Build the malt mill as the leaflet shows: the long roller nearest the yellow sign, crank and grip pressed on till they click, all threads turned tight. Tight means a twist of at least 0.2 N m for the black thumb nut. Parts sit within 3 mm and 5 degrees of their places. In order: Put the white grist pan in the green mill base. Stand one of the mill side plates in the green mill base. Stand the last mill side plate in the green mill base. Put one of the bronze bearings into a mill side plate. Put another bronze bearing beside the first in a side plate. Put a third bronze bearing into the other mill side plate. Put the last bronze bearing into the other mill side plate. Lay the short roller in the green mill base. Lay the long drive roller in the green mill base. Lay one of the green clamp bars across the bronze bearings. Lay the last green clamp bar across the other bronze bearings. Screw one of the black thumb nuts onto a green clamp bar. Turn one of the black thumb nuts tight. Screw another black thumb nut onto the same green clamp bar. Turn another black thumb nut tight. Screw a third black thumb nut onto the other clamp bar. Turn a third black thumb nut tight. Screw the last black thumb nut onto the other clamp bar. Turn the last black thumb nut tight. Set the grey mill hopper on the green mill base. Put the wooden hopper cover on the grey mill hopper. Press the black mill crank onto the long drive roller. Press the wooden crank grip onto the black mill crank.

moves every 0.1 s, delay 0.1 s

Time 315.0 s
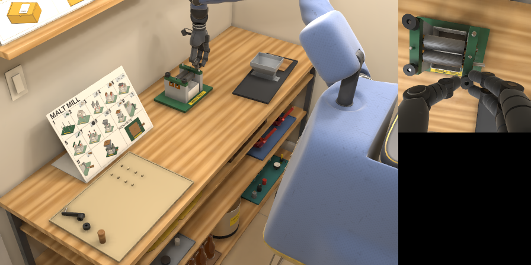C539 R502783729499600500546500589012t500482676i515516677m485518677e597664679

R500504499
R500504498
R500504498t500510496i500495498m500489496
R501503499e497512503
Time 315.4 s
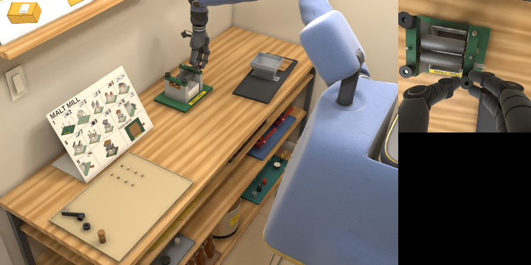C539 R502786729500600500546500589012t500482676i515516678m485518677e596666679

R501502499
Rt500511496
Rt500511495
hold
hold
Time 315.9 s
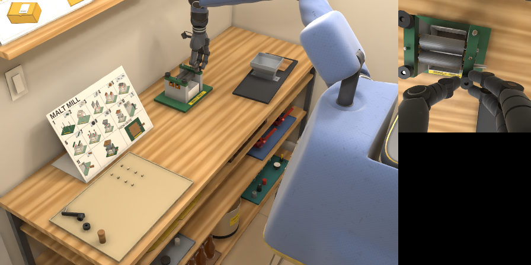C539 R502787729499600500546500589012t500482676i515516677m485517677e597668680

R501500498
R502500497499504500500
R501500497499522500500
R501500498499540500500
R500500498499549500500
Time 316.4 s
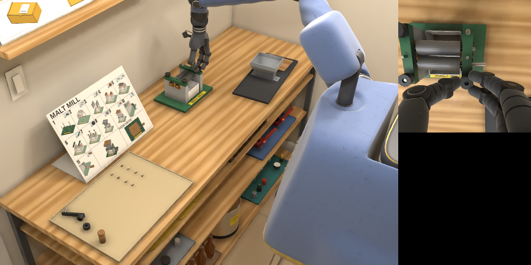C539 R502787729499600500564501577012t500482675i515516677m485517677e597669680

R501500498500550500500
R501500498500550500500e496513503
R501500499499550500500
R501500499499550500500
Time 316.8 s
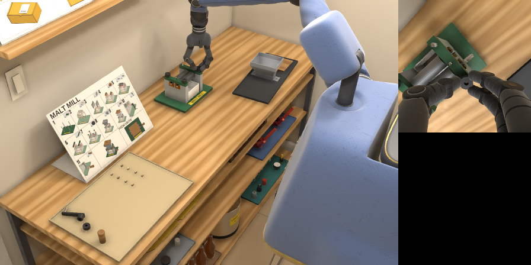C539 R502787729499600500599501513012t500482675i515516677m485517677e599674682

R501500499499550500500
R501500498499550500500
R501500499499549500500e495512502
R501500499499549500500
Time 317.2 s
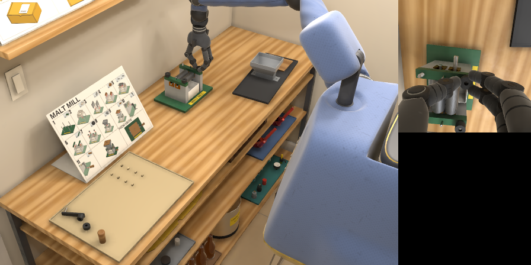C539 R502787730499600500582500442012t500482675i515516677m485517677e599679683

R502500498500549499500
R502500498500550499500
R502500498500550500500e498511502
R502500498499550500500
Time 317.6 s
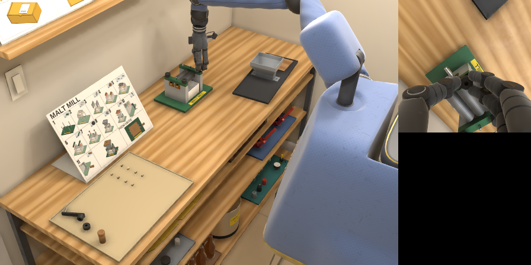C539 R502787730500600500521500402012t500482675i515516677m485517677e600683684

R502500498499550500500
R502500498500549500500e498509501
R502499498500549500500
R502499497500549500500
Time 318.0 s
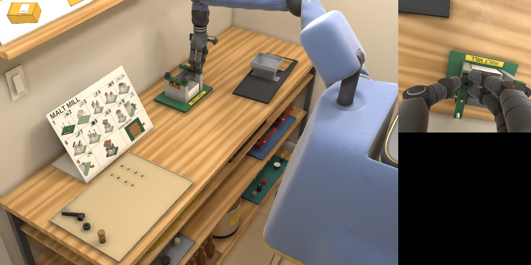C539 R503787730499600500450499413012t500482675i515516677m485517677e601686685

R502500497499548500500e497507501
R501500497499547500500
R501499497500547500500e496502500
R501499497500547500500
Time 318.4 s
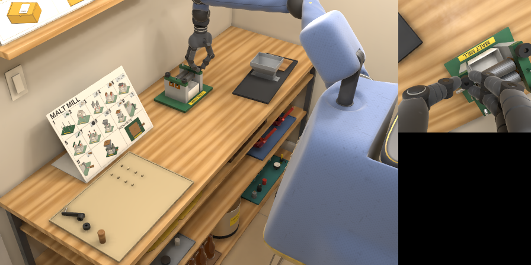C539 R503787730499600499405499468012t500482675i515516677m485517677e602689685

R501499497499547500500e495501500
R501499497499547500500
R501499497500547499500e495500499
R501499497500547499500
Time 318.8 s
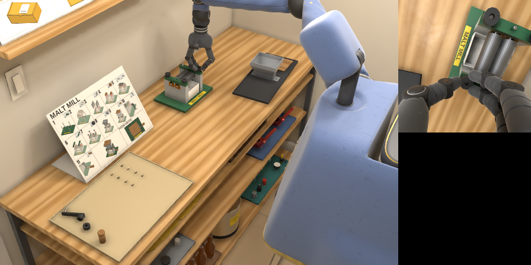C539 R503787729499600499408499538012t500483675i515516677m485518677e603689685

R500499497499547500500e495503500
R500499498499547500500e494502500
R500499498500547500500e493502500
R500499498500546500500e495503500
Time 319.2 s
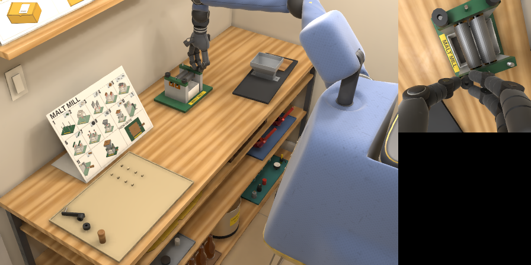C539 R503787728499600500455500589012t500483675i515517677m485518677e603688685

R501499498499532500500
R501499498499514500500
hold
R502499498
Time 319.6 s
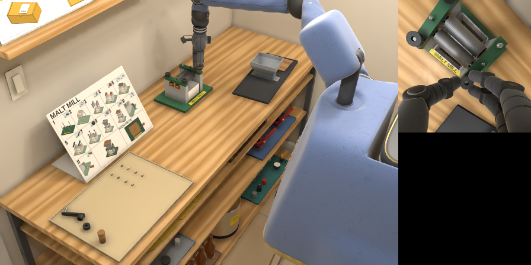C539 R502787728499600499492501600012t500483675i515517677m485518677e602689685

R501498498500500500500
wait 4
Rt500505498i500497499m500494498
Rt500499500i500499500m500499500
R502499498500499499500t500499500i500502500m500501500
Rt500498500i500503500m500503500
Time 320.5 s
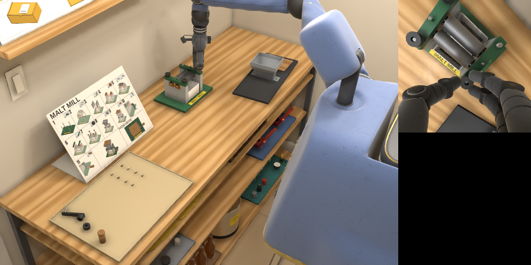C539 R502787728499600499492500600013t500482675i515517677m485518677e603689685

Rt500497500i500504500m500504500
Rt500497500
Ri500502500
Ri500502500
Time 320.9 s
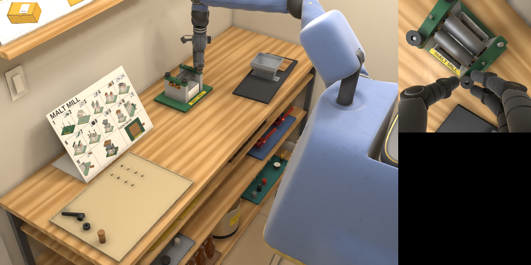C539 R503787728499600499492501600020t500479676i515521677m485522678e602689685

R500498498501489500500e495492498
R501498498501469500500
R501496499500455500500
R502498500500451500500t500498500i500501500m500501500e495495499
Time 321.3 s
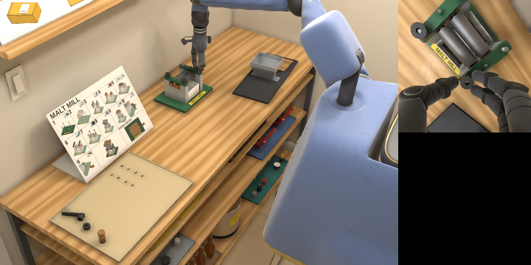C539 R503787728499600500470500596022t500478676i515523677m485522678e602686685

R501498500500451501500
R502498499501452500500e497492498
R502499500501452500500t500499501
R500497500500451500500t500499501m500501500
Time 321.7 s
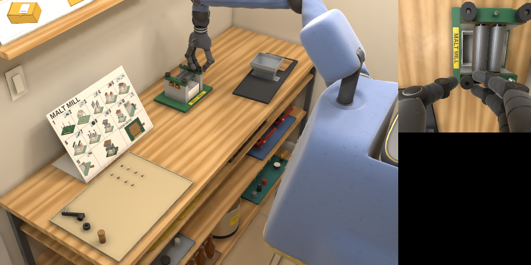C539 R504788729499600500414500551024t500476676i515523677m485523678e602682684

R500498500500451500500t500499501i500501501e491495498
R500498500501451500500
R500497500501451500500e493492497
R500498499501451500500
